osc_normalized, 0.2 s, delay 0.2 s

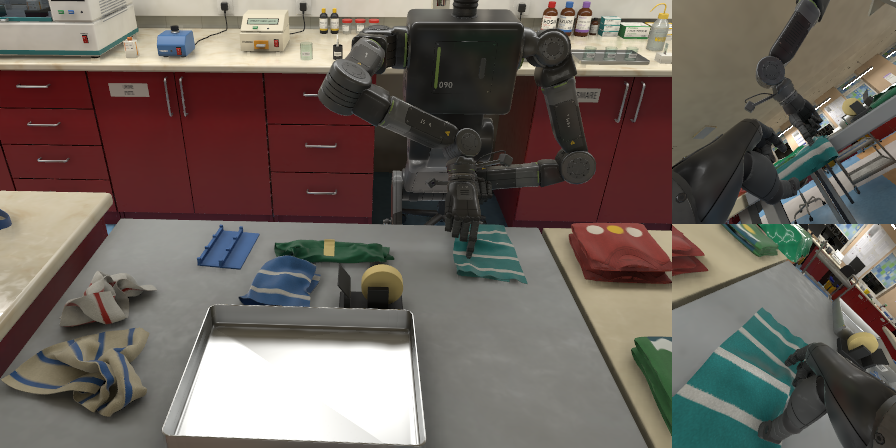R 445 -15 813, 1 0 -100, 100 0 1, 64, tips 18 -8 122, 15 97 126, 7 44 74, -10 41 66, -22 39 59. L 289 24 804, 91 -1 -41, -41 1 -91, 27, tips 15 -18 124, 15 -76 126, 6 -43 74, -10 -40 66, -21 -40 59. Base. Camera 1579 -262 1520, -86 -4 -51, -5 100 0

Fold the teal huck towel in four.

[0.015, 0.001, 0.001, 0.000, 0.000, 0.000, -0.27, 0.000, 0.000, 0.000, 0.000, 0.000, 0.000, 0.000, 0.000, 0.000, 0.000, 0.000, 0.000, 0.000, 0.000, 0.000, 0.039, -0.005, -0.031, 0.001, -0.032, 0.014, 0.35, 0.000, 0.009, 0.000, 0.005, -0.013, 0.000, 0.000, 0.000, 0.000, 0.000, 0.000, 0.000, 0.000, 0.000, 0.000, 0.000, 0.000, 0.000]
